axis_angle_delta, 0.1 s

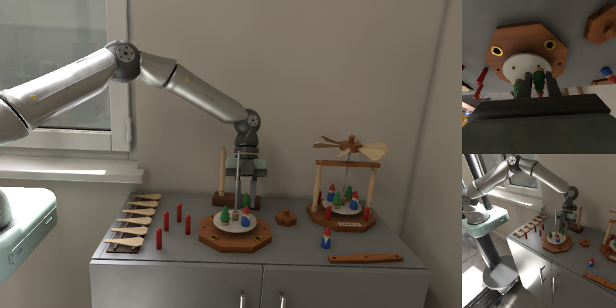R 619 222 80, 1 -38 -93, 100 0 1, 27. Camera 522 -693 492, 5 96 -29, 100 -4 5

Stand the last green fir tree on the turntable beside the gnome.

position: 0.0 0.0 -0.2; gripper: 0.1
